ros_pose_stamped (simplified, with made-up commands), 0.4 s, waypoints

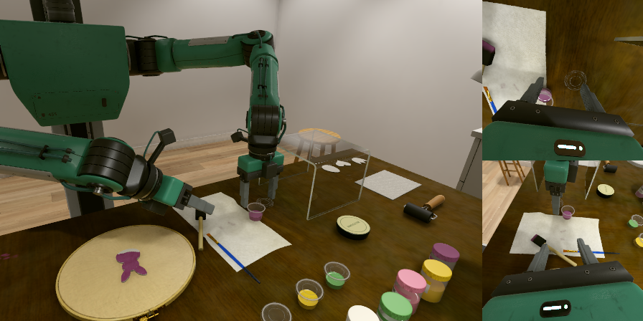R 698 144 84, -5 78 -62, 95 23 22, 59. L 662 333 28, 0 0 -100, 1 100 0, 76. Camera 1186 -84 422, -76 52 -40, 54 84 5
right_pose: {position: {x: 0.6976, y: 0.1438, z: 0.0835}, orientation: {x: -0.520, y: -0.736, z: -0.339, w: 0.270}}
right_gripper: {position: 0.0589}
left_pose: {position: {x: 0.6622, y: 0.3334, z: 0.0281}, orientation: {x: 0.003, y: 1.000, z: 0.002, w: 0.002}}
left_gripper: {position: 0.0760}

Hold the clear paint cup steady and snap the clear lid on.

right_pose: {position: {x: 0.6908, y: 0.1905, z: 0.0667}, orientation: {x: -0.593, y: -0.628, z: -0.394, w: 0.314}}
right_gripper: {position: 0.0619}
left_pose: {position: {x: 0.6625, y: 0.3350, z: 0.0285}, orientation: {x: 0.003, y: 1.000, z: 0.005, w: 0.001}}
